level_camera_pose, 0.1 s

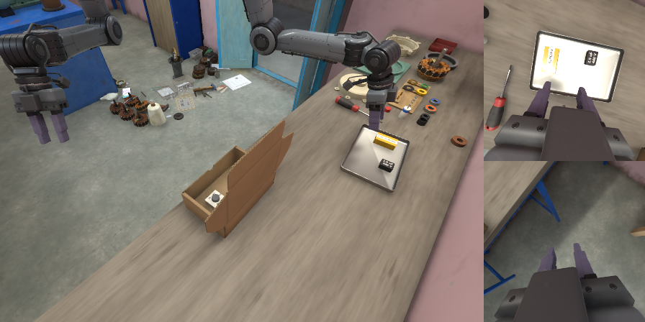R -484 460 455, 6 88 -47, -99 0 -12, 36. L 449 517 609, 28 94 -18, -55 0 -84, 52. Base. Camera 1409, 1 77 64, 100 -2 0
R379615364506588453401500488036 L612629402528594482445500416052 B500500500

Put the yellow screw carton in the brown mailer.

L626631403529594482446500416052
